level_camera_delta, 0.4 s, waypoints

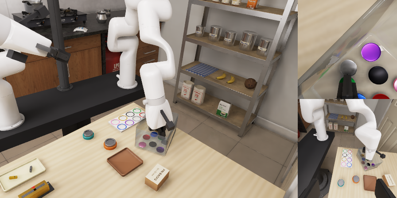R -260 255 639, 57 56 60, 77 -10 -63, 89. L 100 606 719, 24 96 -12, -88 17 -44, 0. Camera 1399, 4 52 85, 100 -7 0

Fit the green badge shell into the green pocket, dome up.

R500500500 L497494500497500505536
